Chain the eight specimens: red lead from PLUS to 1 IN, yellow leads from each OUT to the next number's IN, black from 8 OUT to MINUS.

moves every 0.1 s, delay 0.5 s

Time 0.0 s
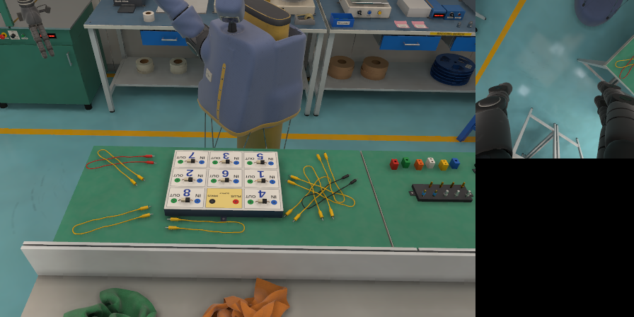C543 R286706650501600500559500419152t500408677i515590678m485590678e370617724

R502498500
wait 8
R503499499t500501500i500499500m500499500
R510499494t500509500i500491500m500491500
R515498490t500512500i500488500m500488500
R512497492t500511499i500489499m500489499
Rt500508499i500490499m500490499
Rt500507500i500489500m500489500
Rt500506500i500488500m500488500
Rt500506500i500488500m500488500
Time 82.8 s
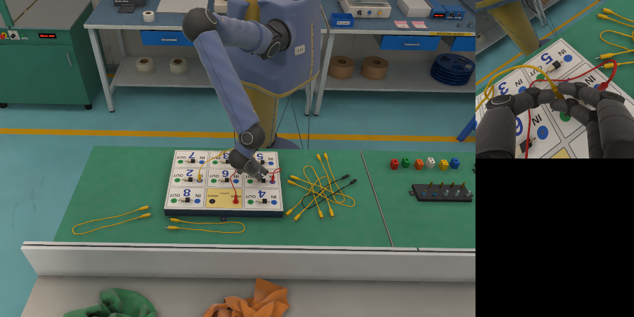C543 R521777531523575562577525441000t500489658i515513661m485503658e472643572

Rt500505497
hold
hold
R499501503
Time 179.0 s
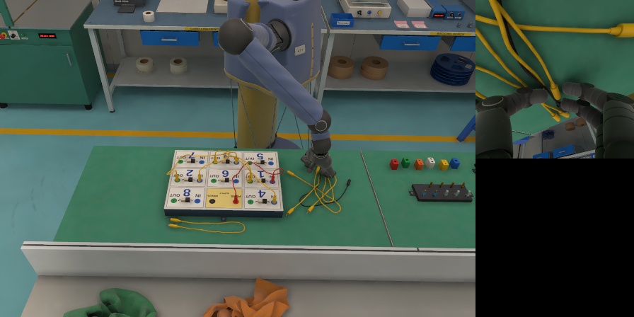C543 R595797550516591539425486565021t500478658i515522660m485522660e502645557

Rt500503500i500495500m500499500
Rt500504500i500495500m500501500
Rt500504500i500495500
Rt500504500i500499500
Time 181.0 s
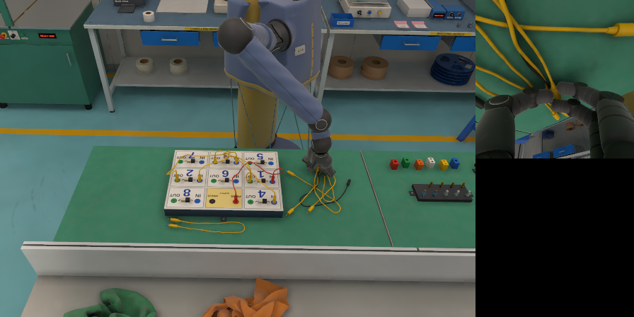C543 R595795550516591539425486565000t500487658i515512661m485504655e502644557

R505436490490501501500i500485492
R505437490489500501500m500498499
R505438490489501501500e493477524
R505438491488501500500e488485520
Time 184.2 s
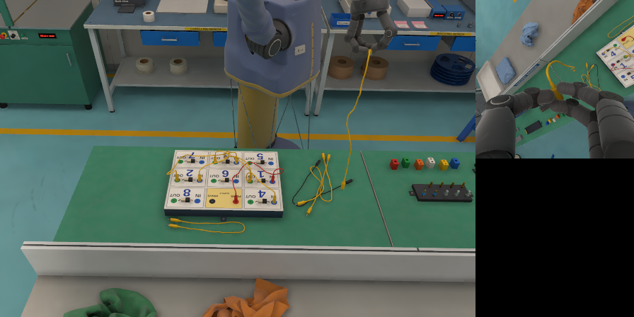C543 R604640511516589457430541558000t500488659i515512661m485503655e501592608

R501532494t500509493i500488494m500501501
R501520497t500511492i500486493m500499500
R501512500t500510492i500487493m500500499
R500504501t500509493i500488494m500501500
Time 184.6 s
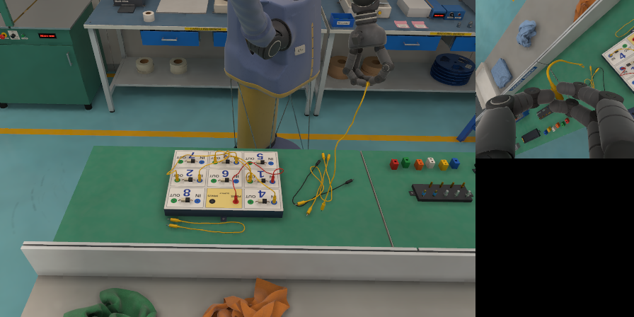C543 R605662501516589456430541558000t500489658i515512661m485502655e499600597

hold
R500498502t500509494m500501501
hold
hold
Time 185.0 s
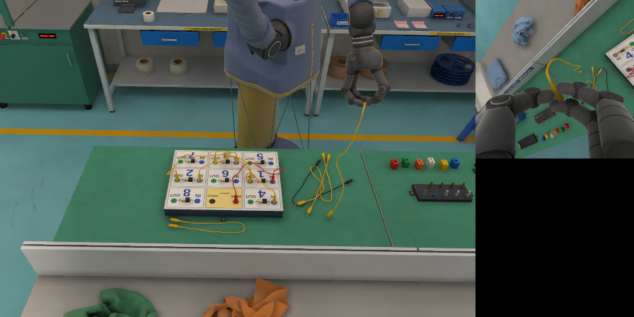C543 R605675497516589456430541558000t500489658i515512661m485502655e496606591

hold
hold
R501498503
hold
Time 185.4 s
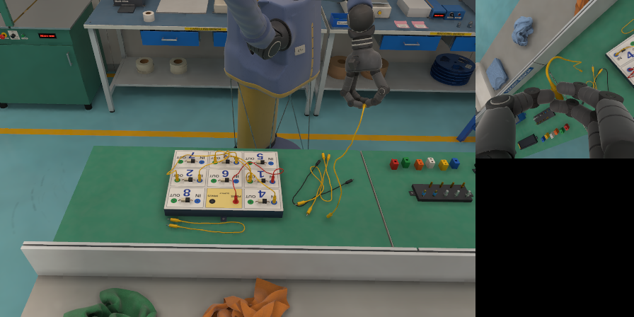C543 R605676497516588456430541558000t500488659i515512661m485503655e496607590

R500498502
hold
hold
hold
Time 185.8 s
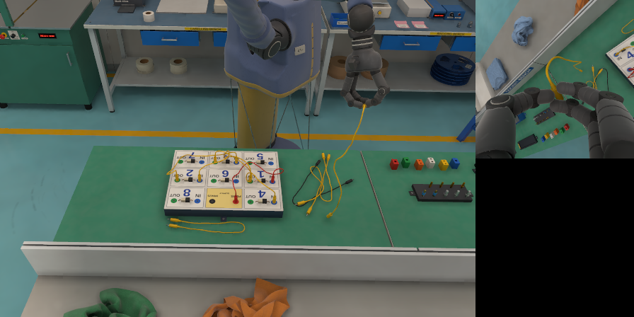C543 R605676497516588456430541558000t500488659i515512661m485503655e496607590

hold
hold
hold
R496499499
R491500495499500500500
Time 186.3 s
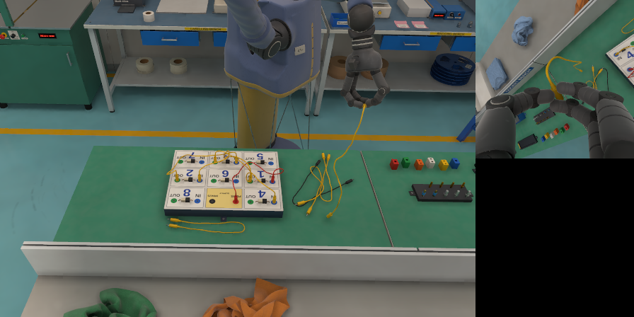C543 R605676497516588456430541558000t500488659i515512661m485503655e496607590

R484503489499500501500
R476505482499500501500
R467507475498500502500e483516491
R458509469497500503500
R452511463497500503500t500510493
R448512459497499504500t500511492i500486493m500499500
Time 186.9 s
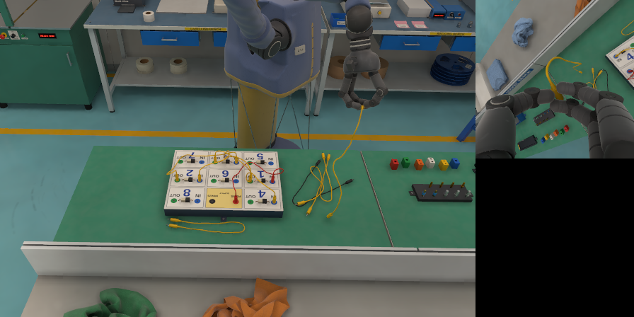C543 R603677495516588456430542558000t500488659i515512661m485503655e495607590

R445513458496499505500t500512491i500485492m500498499
R445513458495500506500t500513490e484519491
R445513458495500506500m500498499
R445515459495500506500
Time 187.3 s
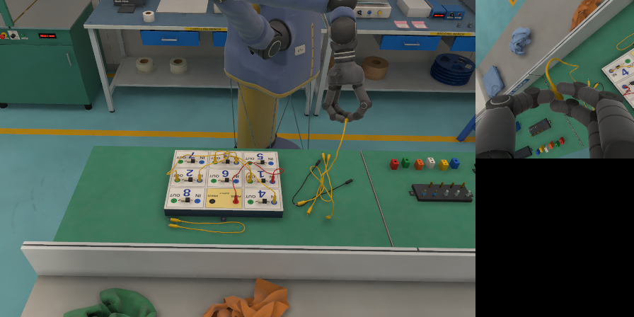C543 R587681482513588454428541556000t500488659i515512661m485503655e488613588

R445522469495499506500
R446531482495499507500
R453541503495500507500
R463548523496500506500e455536505
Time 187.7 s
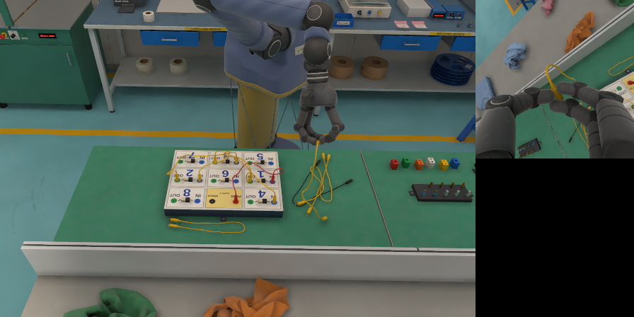C543 R562688463508586450424538553000t500489658i515512661m485502655e480620585

R472549535496500506500
R478549540496500506500
R482551541497500506500
R482555542497499505500
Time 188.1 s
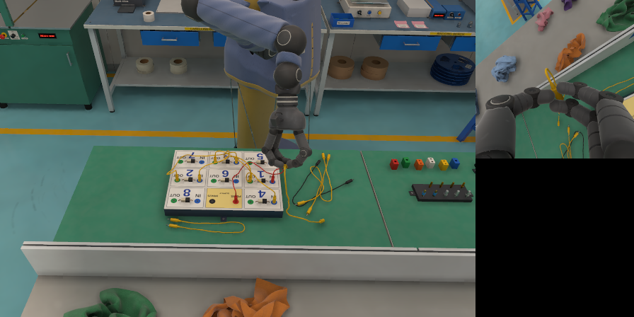C543 R536703451500583444420534550000t500489658i515512661m485502655e466631585

R483559538498499505500
R485563533498500505500t500512492i500486493m500499500
R489564524498500504500t500510493i500488494m500501501
R494563515499500504500t500509494
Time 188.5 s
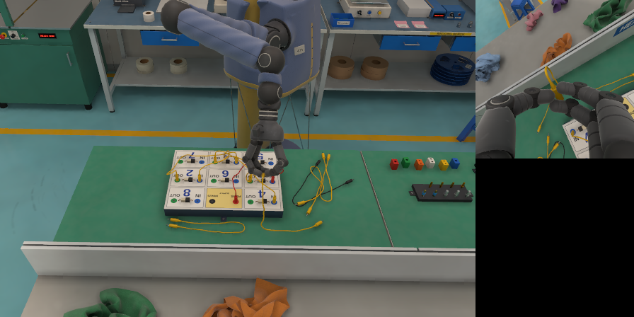C543 R526722465495579439417531547000t500489658i515512661m485502655e451642588

R498555507t500509493
R500544502500500501500
R500529502
R500517502
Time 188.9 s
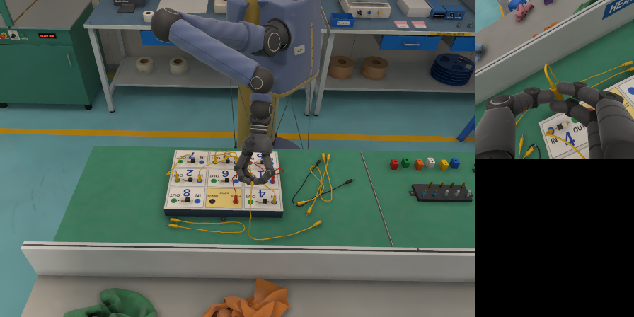C543 R519750480490576436415527545000t500489659i515512661m485502655e440652593

R500507502
hold
hold
hold
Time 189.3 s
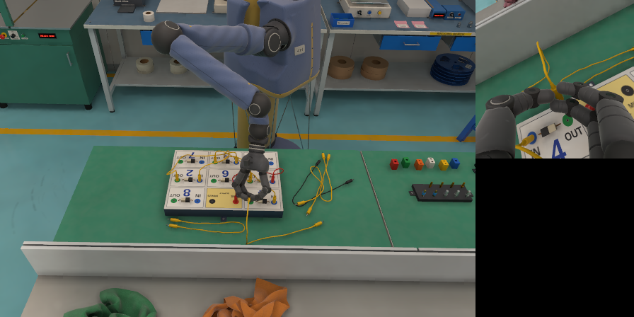C543 R517773482488575435414525545000t500489659i515512661m485503655e440662587

hold
hold
R501498500
hold
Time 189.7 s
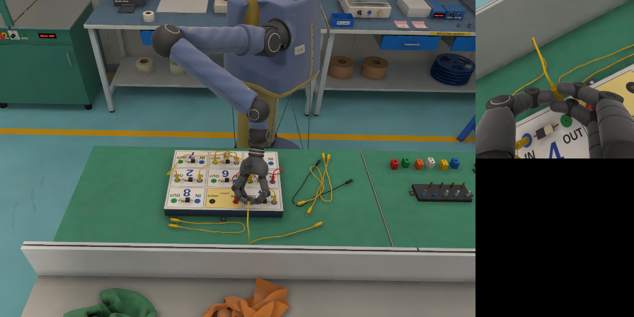C543 R517777483488575435414525545000t500489659i515512661m485503655e440664586

hold
hold
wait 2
R500494501500504495500
R500489501501510489500
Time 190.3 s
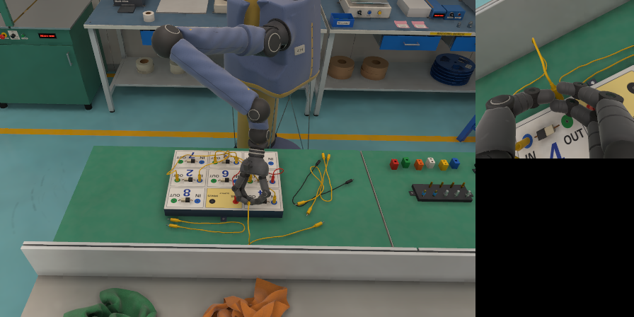C543 R517777482488575435414525545000t500489659i515512661m485503655e440665586

R499482501503517481500
R499478501505524475500
R499477501506529471500t500511492i500486493m500499500
R500480500507531471500t500512491i500485492m500498499
R500481500509532471500t500513490
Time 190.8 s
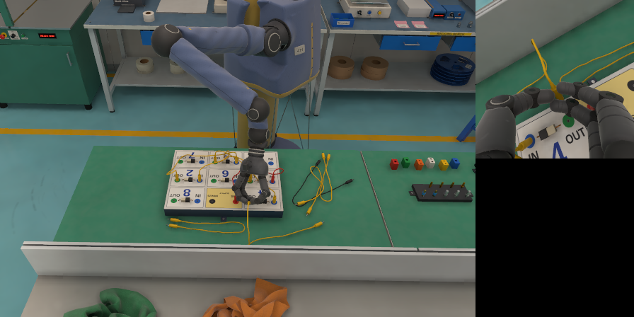C543 R517775482489576436418529549000t500489659i515512661m485503655e440664586

R500482501510532472500
R501483502511533474500
R502485504512534475500
R505489507513535476500
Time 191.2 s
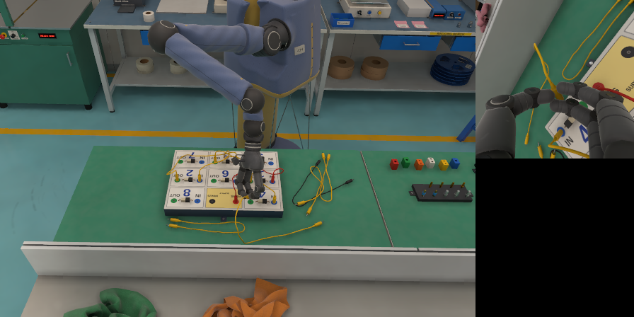C543 R517767482497583445458549576000t500489659i515512661m485502655e436663591

R507492510514536477500
R508496510516535479500
R508497510517535480500
R508498510518536481500
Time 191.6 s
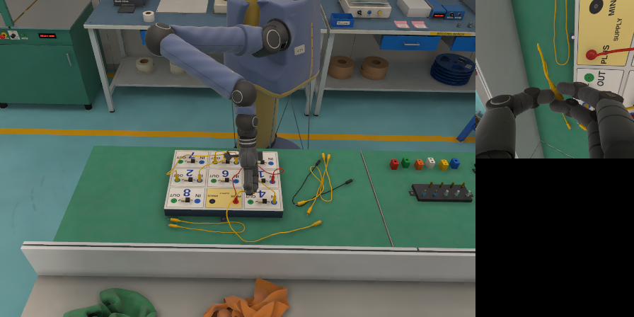C543 R518760483509590457521540589000t500489658i515512661m485502655e432667594

R508498511519536482500
R508499511521536484500
R508498510522536486500
R509499510523536487500
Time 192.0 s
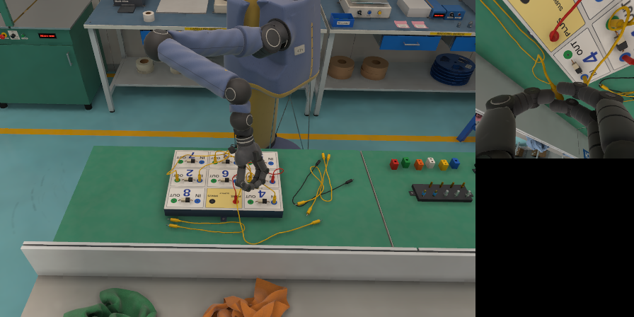C543 R521758487521593470574505567000t500489658i515512661m485502655e430673593

R508500511524536488500
R508501511525535489500
R508502510526535490500
R508505510527534492500
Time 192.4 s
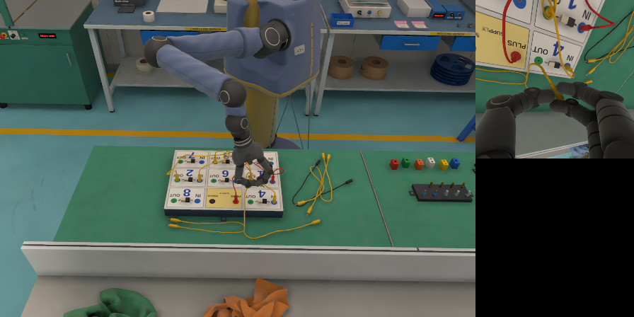C543 R525758491532593483594470514000t500489658i515512661m485502655e430679592

R507507510528533493500
R506510509529533495500
R505512508529532496500
R504516506530531497500
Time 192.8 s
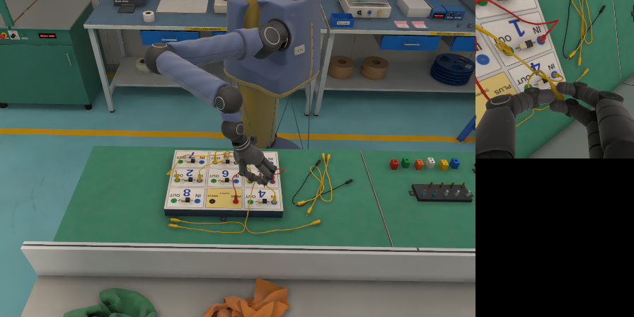C543 R529759496543590497578461451000t500489658i515512661m485502655e430684590

R502518504530529498500
R500521502525524499500t500515490i500483491m500496498
R499521501518517500500
R499517502510509500500
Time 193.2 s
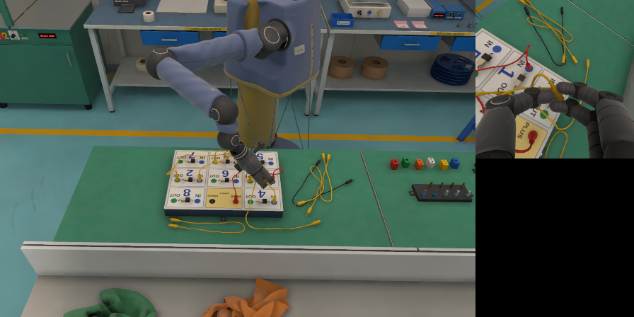C543 R532763499553584510537488408000t500489658i515512661m485502655e431689587

R499513502t500514491i500484492m500497499
R500506501t500511493i500486494m500499500
hold
hold
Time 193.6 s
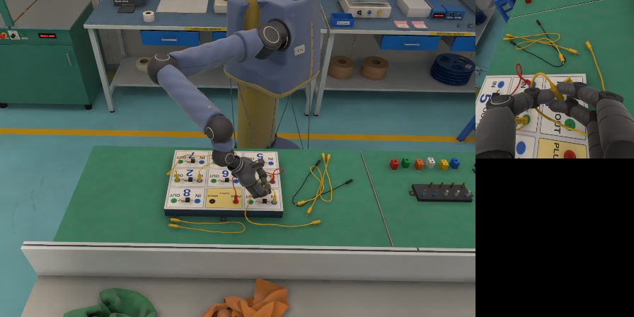C543 R533773501561577521498527404000t500489658i515512661m485502655e432693585

hold
Rt500510493i500487494m500500501
Rt500511493i500486494m500499500
R499499501
